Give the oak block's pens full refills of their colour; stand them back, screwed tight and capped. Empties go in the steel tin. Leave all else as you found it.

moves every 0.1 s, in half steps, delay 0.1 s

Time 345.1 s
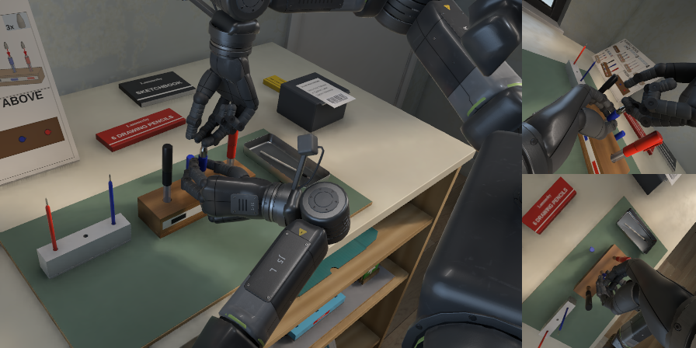C536 R487604409457577453552564557012t515535623i523562625m506562624r490540564l479539558e566554448 L490620412454521586588500548008t515466624i524443625m507441625r490458556l478458550e496640322

R502520500t499493502i501502501m500502502r500500502
R501518498t500496501i501502501m500502501r500500501
R501516496500492500500
R501512496500452500500m501504501e499510502
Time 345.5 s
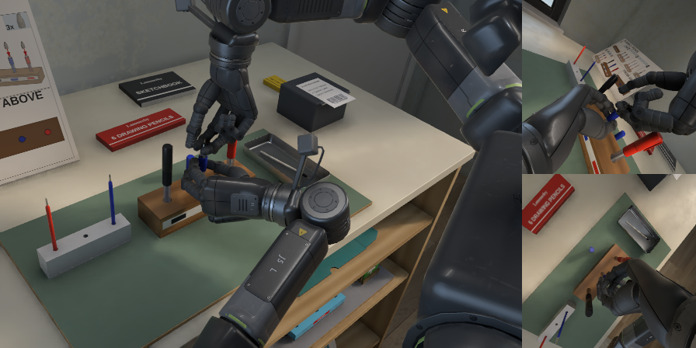C536 R488608410456577453552564556014t515532624i524561625m506561625r490540566l478539559e566556449 L490620412454521586588500548008t515466624i524443625m507441625r490458556l478458550e496640322

R503508497500408500500i500505501e494514501
R505508497500384498500i500506501m501506502
R505508497500378498500i500507502m502507503
R505508497500376498500i500508502m502508503
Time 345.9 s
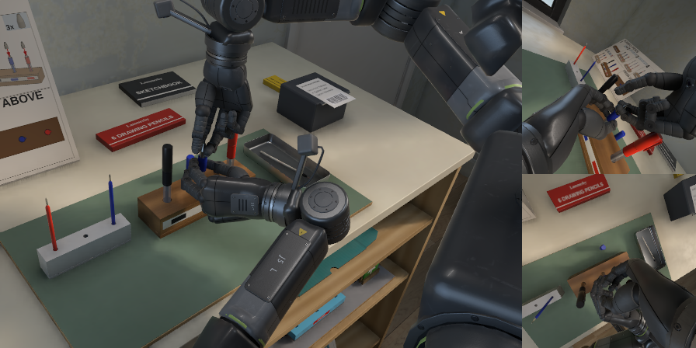C536 R490608409492577436509564576014t515530624i524560624m506560624r490540566l478539559e563559449 L490620412453521586588500548009t515466624i524443625m507441625r490458556l478458550e496639322

R506506499500376500500e473516490
R506506500500376500500i499506501m502509503
R506506500500386500500m502510503
R504506501500424498500i498504501
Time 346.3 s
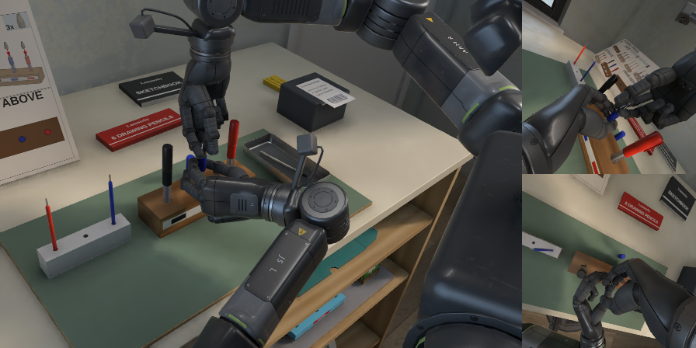C536 R492608409538577448455564562016t515530624i525564626m506560624r490540566l478539559e559561447 L490620412453521586588499548009t515466624i524443625m507441625r490458556l478458550e496639322

Rm503511503
R504506499500492500500i497503501
Rm503511503
hold
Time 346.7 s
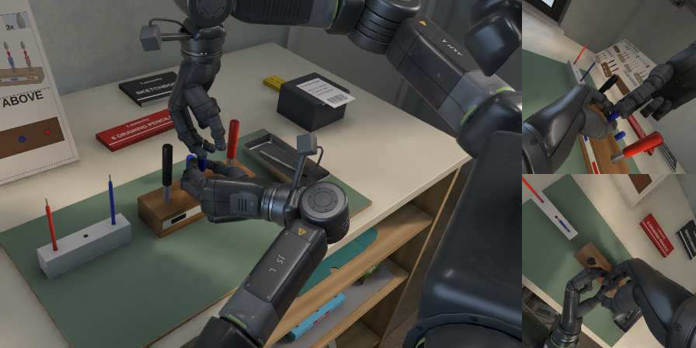C536 R493608410552577463437564544017t515530624i525564626m506561625r490540566l478539559e557563446 L490620412453521586588499548009t515466624i524443625m507441625r490458556l478458550e496639322

R500506500500474498500i497502500m503511502
R500500502501428498500e476502485
R500494502501392498500i497501500m504511502
R500490500500380498500i497502500e470498479
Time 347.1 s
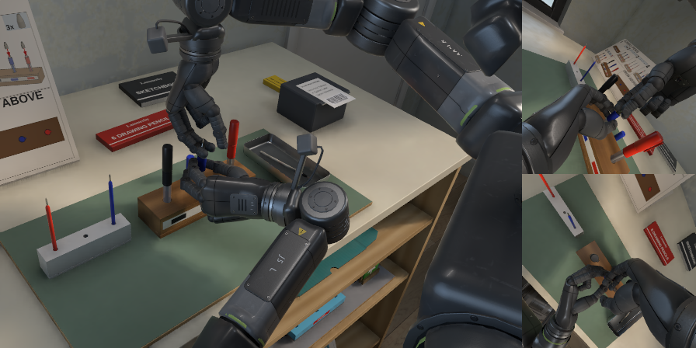C536 R493608411559577475429564530018t515530624i524564626m506563625r490540566l478539559e555563445 L489620412453521586588500548009t515466624i524443625m507441625r490458556l478458550e496639322

R498488500500380498500e475500482 Lt502484494i497511496m499509495
R498492500500386500500m502504501e480504486
R498494499500390500500m502502501e483508490
R497496497500392498500i499499500m501500501
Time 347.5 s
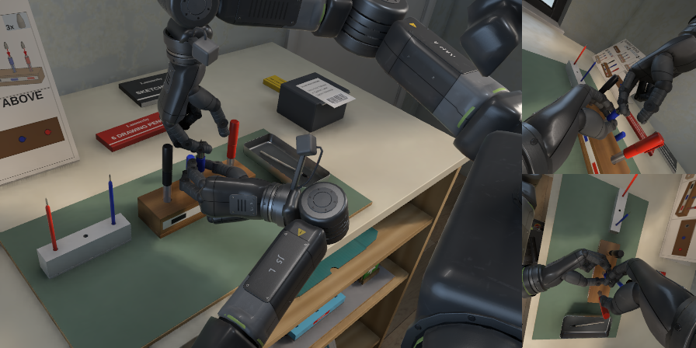C536 R493607414559576526430564469022t515530624i523566626m507570627r490540566l478539559e551563442 L489620412453521586588499548008t516465624i523442626m506441625r490458556l478458550e496640322

R497496497498392499500m501499500e495504497
R497498497498392499500i499498500m501498500
R497496497498394500500m502498500
R499498496500396500500i500498500m502497500
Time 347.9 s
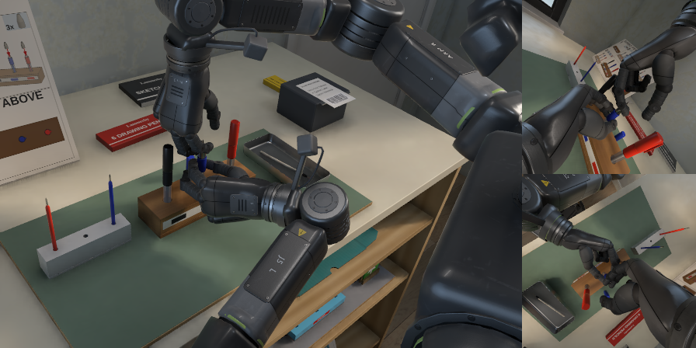C536 R491607416525576559470565430021t515530624i523565626m506568627r490540566l478539559e549564442 L490620411453521586588499548008t515465624i523443625m506441624r490458556l478458550e496640322

R499498496500396500500m501499499e511506510
R497498495500396498500i500498499m501499499
R497496495500396498500
R499498494500394498500e518512516
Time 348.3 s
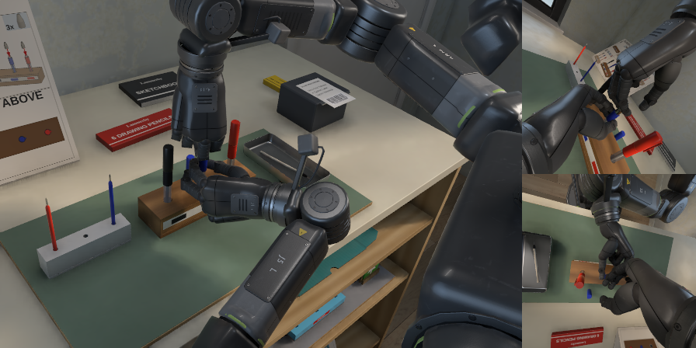C536 R488606416479576561525565428019t515530624i524563626m507564626r490540566l478539559e552566444 L490620412454521586588500548008t515466624i523443625m506441624r490458556l478458550e496639322

R501498496500394500500m500499500
R501496496500396500500i499500500
R501496496500418498500 Lt501483495i499509497m500508497
R501498496501456498500
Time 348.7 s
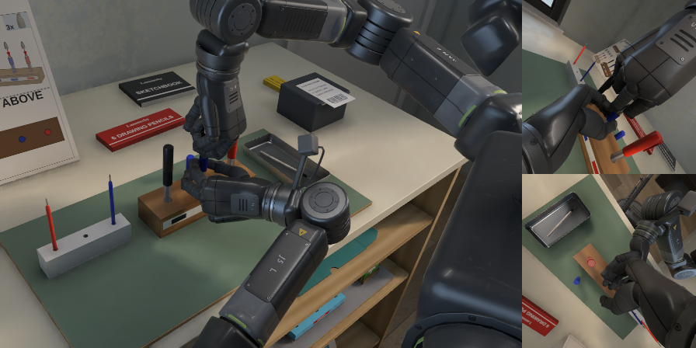C536 R487607414443576531567565463018t515530624i524563625m506564626r490540566l478539559e556569447 L490620412454521586588500547008t515466624i522444625m506442624r490458556l478458550e496640322

Rm501500499
Rm501500499
Ri499501500
hold
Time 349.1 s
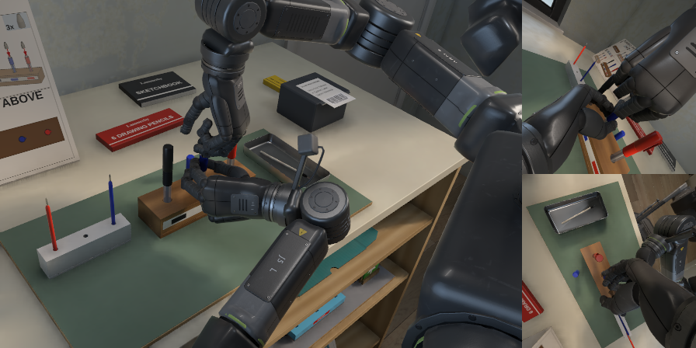C536 R486607413439577519573564477018t515530624i524563625m506563625r490540566l478539559e557570448 L490620412454521586588500548008t515466624i523444625m507442624r490458556l478458550e496640322

R501490498
R503482495e501486498
R503476495
R501476498
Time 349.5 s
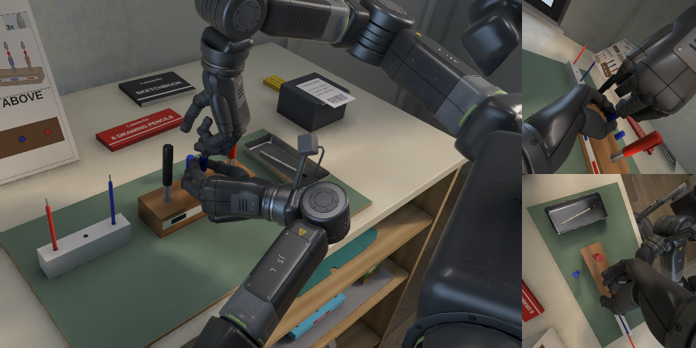C536 R486605413439577519573564477018t515530624i523564625m507564625r490540566l478539559e557569448 L490620412453521586588499548008t515466624i523444625m507442624r490458556l478458550e496639322

R501484498500526500500
R500492500500570500500i501500500m499500500
R502496500500606500500e477484481
R502498500500622500500
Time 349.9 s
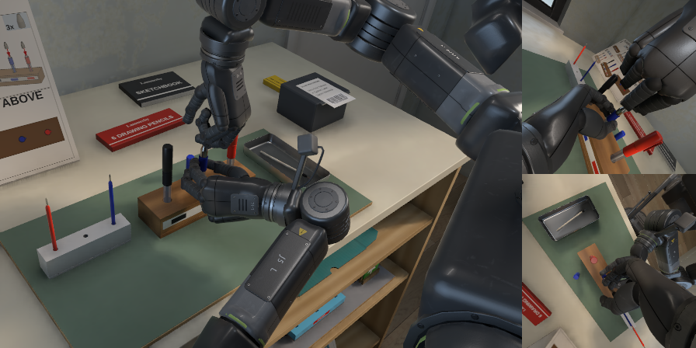C536 R487602414444577532567564462018t515530624i523564625m507563625r490540566l478539559e555566446 L490620412453521586588500548008t515466624i523444625m507442624r490458556l478458550e497639322

R504498499500624502500
R504498501502622501500e481486482 Lt502482493m499507497
R504498499500620500500
R504498499500622500500e491486488
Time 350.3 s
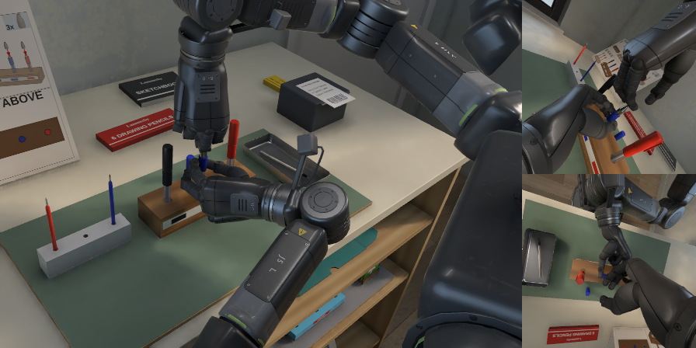C536 R489602416487577563516564425018t515530624i524564625m506563625r490540566l478539559e551563442 L490620412453521586588499548008t515466624i523444625m507442624r490458556l478458550e497639322

R505500497500622502500
R505498497502622501500
R505498497500622502500e502496501
R503498495500622500500
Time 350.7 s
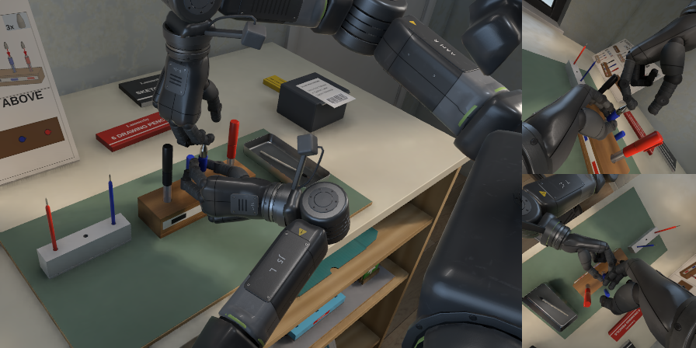C536 R492603415540577551453564439018t515530624i524564625m506563625r490540566l478539559e549561441 L490620412453521586588500548008t515466624i523444626m507441625r490458556l478458550e497639322

R503498495500622500500e512492507
R503498495502622500500
R502498493502622501500
R502498493500622502500e529490517
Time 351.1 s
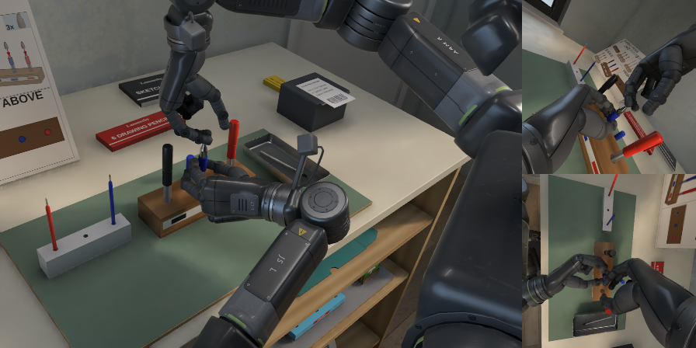C536 R493603413565576503424565496018t515530624i524564625m506563625r490540566l478539559e552560442 L490620412454521586588500548008t515466624i523444626m507441625r490458556l478458550e496639322

R500498494500622500500
R500498494500622500500
R499500494502622500500e531488515
R497498495502622500500
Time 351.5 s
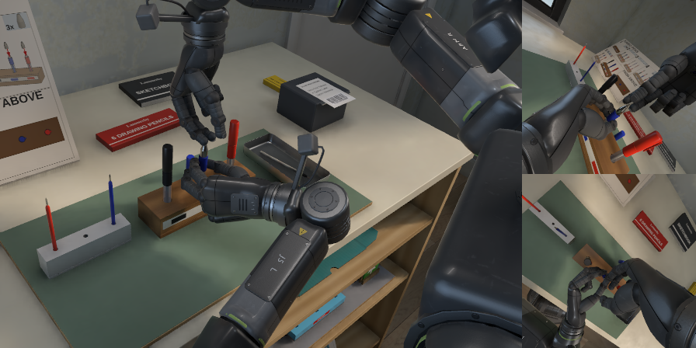C536 R493603410544576453447564555018t515530624i524564625m506563625r490540566l478539559e558558446 L490620412454521586588500548008t515466624i523444626m507441625r490458556l478458550e497639322

R497498495500624500500e531480509
R497498495500622500500
R497502497500620500500
R498510499500620500500e514480499
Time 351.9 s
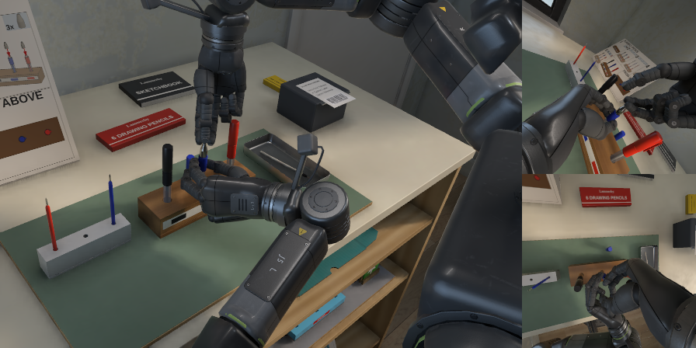C536 R490603409494577436507564576018t515530624i524564625m506563625r490540566l478539559e565554448 L490620412454521586588500548008t515466624i523444626m507441625r490458556l478458550e497639322

R498514499500596500500
R500516498500550500500
R500512498500488500500
R502506500500430500500m500500501
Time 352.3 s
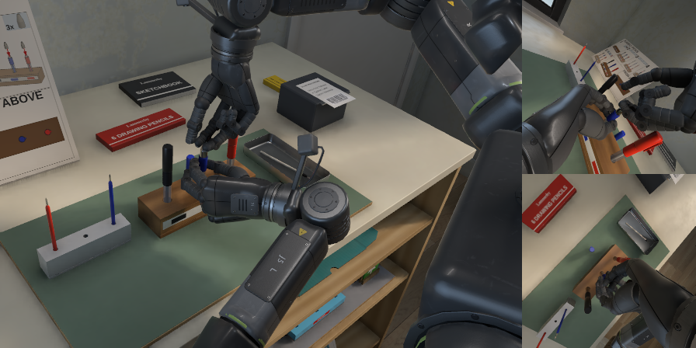C536 R488606410457576452551565557018t515530624i524563625m506563625r490540566l478539559e567552448 L490620412454521586588500548008t515466624i523444626m507441625r490458556l478458550e497639322

R504502499500394498500
R503502497500380498500m501502501e481522499
R503502497500374500500i500502501m501503501
R503500497500376500500m501504501
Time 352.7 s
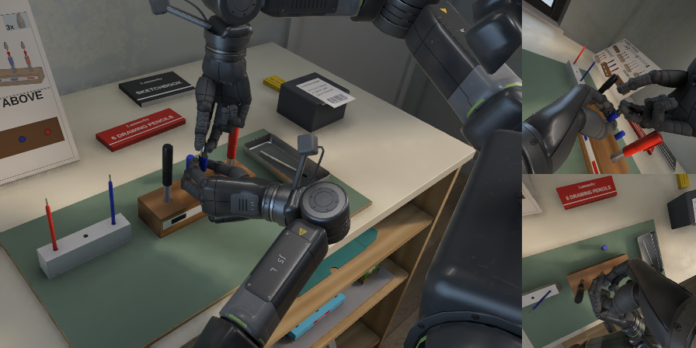C536 R490607409493576436510565576016t515530624i524562625m506561625r490540566l478539559e565556449 L490620412454521586588500548008t515466624i523444626m507441625r490458556l478458550e497639322

R504500501500376500500e468520489
R504500501500376500500m501505502
R504500501500374500500e467512484
R502500501500376500500i500502501m500506502
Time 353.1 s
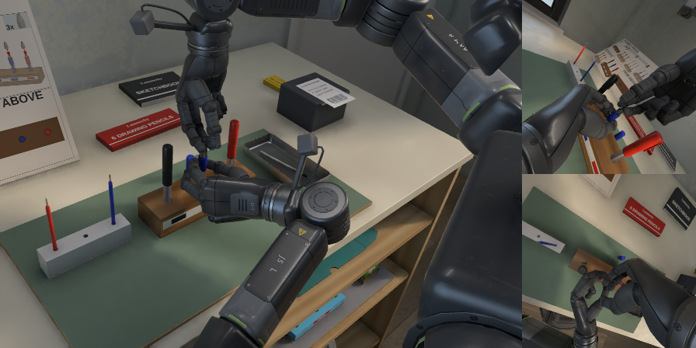C536 R492606410544576452449565557017t515530624i524563625m506561625r490540566l478539559e558560446 L490620412453521586588500548008t515466624i523444626m507441625r490458556l478458550e496639322

R502500501500376500500
R500502502500376500500e473510484
R500502502500376500500i499502500
R500500502500376500500m501505501
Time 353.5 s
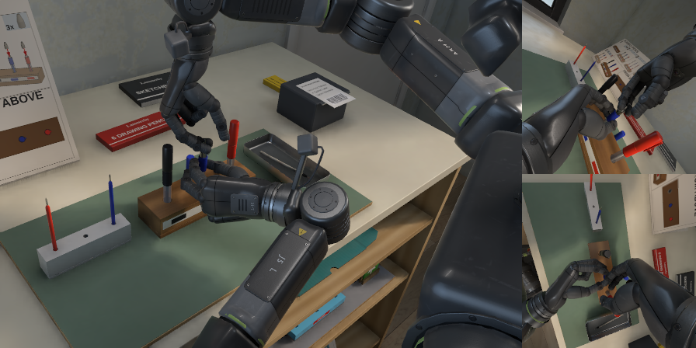C536 R493606413564577509424564490018t515530624i524563626m506563625r490540566l478539559e551562442 L490620412453521586588500548008t515466624i523444626m507441625r490458556l478458550e496639322

R498500500500376500500e488508493
R498500500500376498500i499501500
R498502500501374498500e498508500
R498502500500376500500m501504502
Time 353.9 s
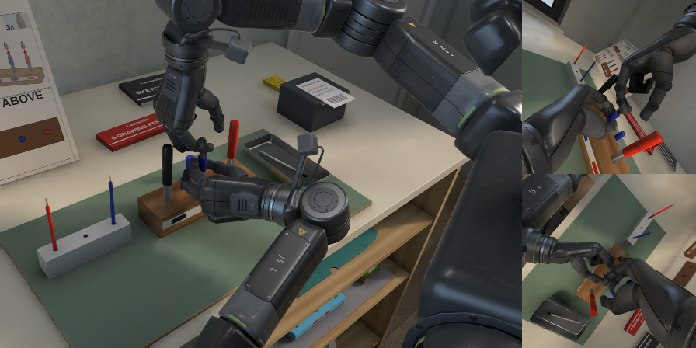C536 R492606415541577549451564441019t515530624i524564626m506564625r490540566l478539559e550563441 L490620412453521586588500548008t515466624i523443626m507441625r490458556l478458550e496639322

R498500499500376500500e511506510
R498502499500376498500
R497502497501376498500
R497502497500376498500i499500500
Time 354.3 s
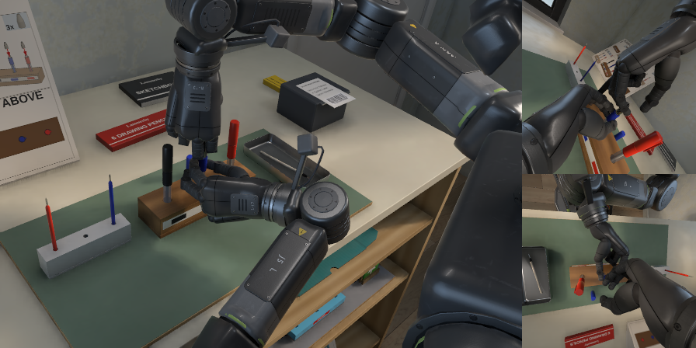C536 R489606416489577563513564424019t515530624i524564626m506564626r490540566l478539559e551564443 L490620412453521586588499548008t515466624i523443626m507441625r490458556l478458550e496639322

R497502497500374500500m502504501e524516521
R499502496500376500500
R499502496502402500500
R499502496501446498500
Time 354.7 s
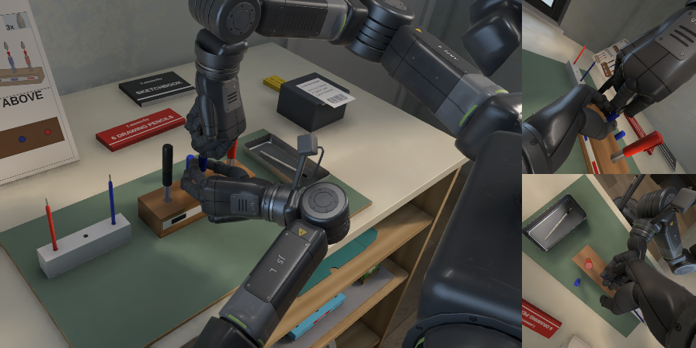C536 R487606414445576533565564460018t515530624i524563625m506563625r490540566l478539559e556567447 L490620412454521586588500548008t515466624i523443626m507441625r490458556l478458550e496640322

hold
hold
hold
R500490500
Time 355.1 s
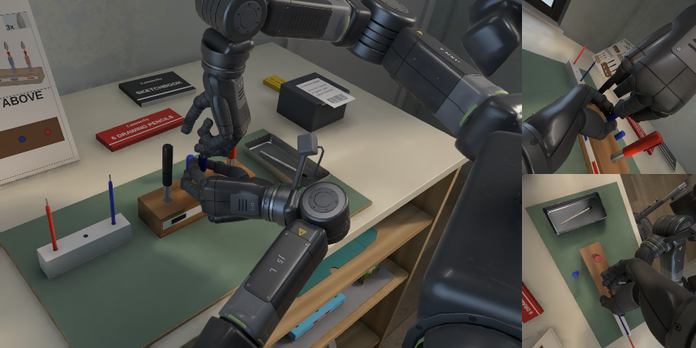C536 R487606413439577520573564477018t515530624i524563625m506563625r490540566l478539559e557568448 L490620412454521586588499548008t515466624i523443626m507441625r490458556l478458550e496640322

R500480500m501504502
R501474498i498500500
R501476498500508502500e501486498
R501486498500546500500m500499500e494482491
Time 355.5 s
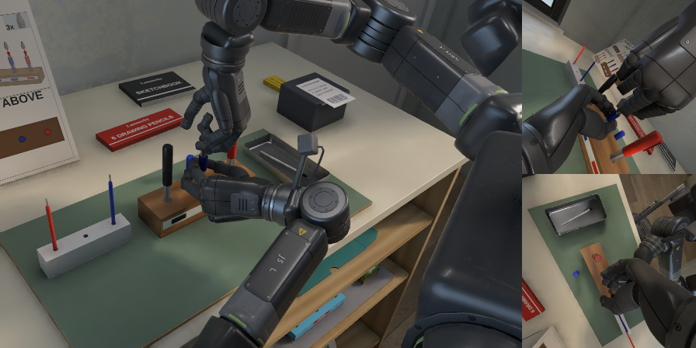C536 R487604413439577520573564477021t515530624i523565626m507567627r490540566l478539559e557567448 L490620412454521586588500548008t515466624i523444626m507441625r490458556l478458550e496640322

R500494500500590500500i501499500m499497499e482484484
R502498500500616500500m499497498
R502500500500622500500m499497498e476484479
R504498499500622500500
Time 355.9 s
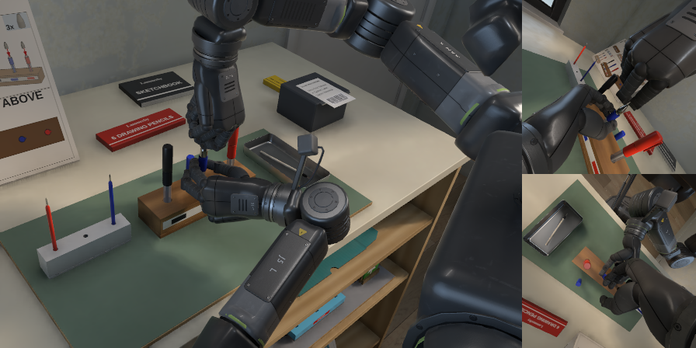C536 R487602415457577547552564443019t515530624i523564626m507565626r490540566l478539559e554564445 L490620412453521586588500548008t515466624i523443626m507441625r490458556l478458550e496640322

R504498501502622501500
R506498499502620501500e486492487
R506498499500622502500
R505498497500622502500e499488494
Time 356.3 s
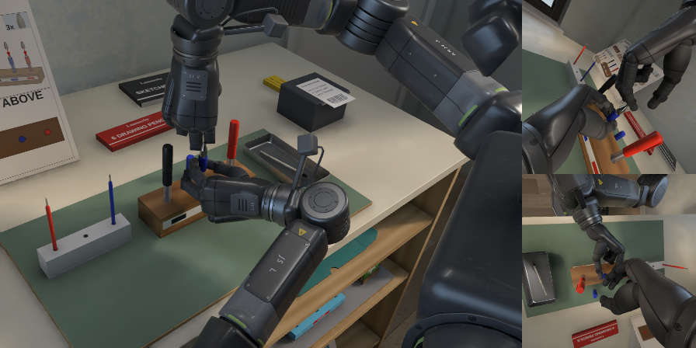C536 R490602416508576564491564424018t515530624i523563626m506563625r490540566l478539559e550561441 L490620412453521586588500548008t515466624i523443626m507441625r490458556l478458550e496640322

R505498497500624500500 Lt502483495i499510496
R505498495500622500500
R503500495500622500500e510494506
R503500495502622500500
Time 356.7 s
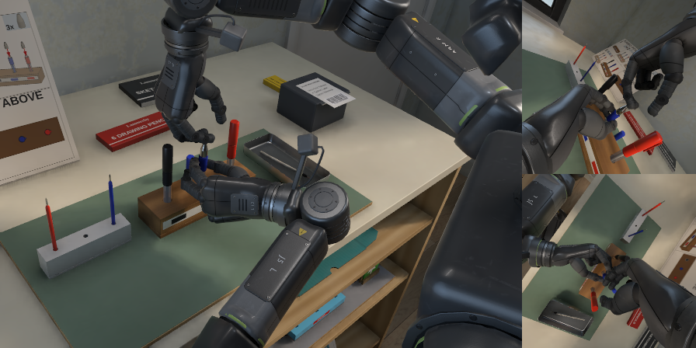C536 R493602415554577535437564457018t515530624i523563626m506563625r490540566l478539559e550560441 L490620412454521586588499548008t515466624i524444625m507441625r490458556l478458550e497639322

R502498493502622501500
R502498493502622501500e524490515
R500498494500622500500
R499498494500622500500
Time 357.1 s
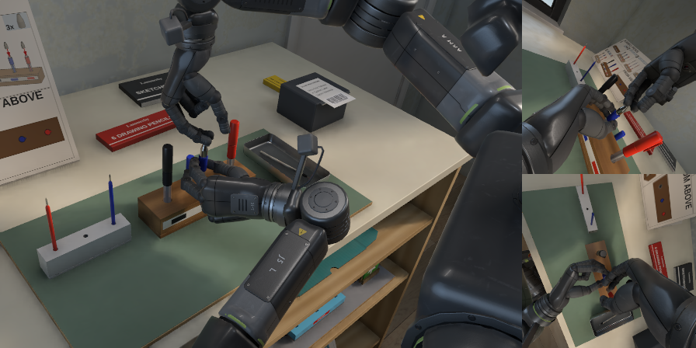C536 R493603412562577483426564521018t515530624i523563626m506563625r490540566l478539559e554558443 L490620412454521586588499548008t515466624i524444625m507441625r490458556l478458550e496639322

R499500494500622500500e533486516
R497498495502622500500
R499496494502622500500
R497500495500622500500e529482507
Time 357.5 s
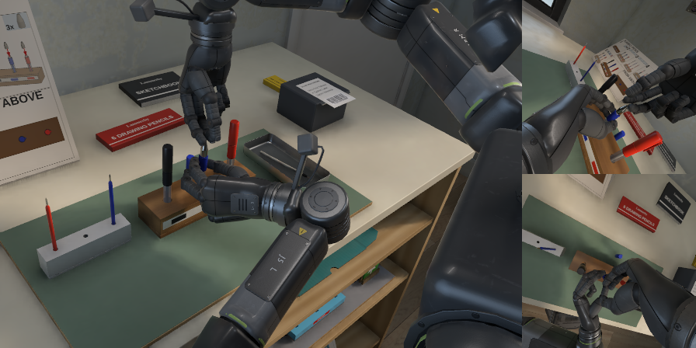C536 R492603410528576442467564569018t515530624i523563626m506563625r490540566l478539559e561555447 L490620412454521586588499548008t515466624i524444625m507441625r490458556l478458550e497639322

R497498497500622502500
R498506499500620500500
R498510499500612500500e509480496
R498516499500574500500
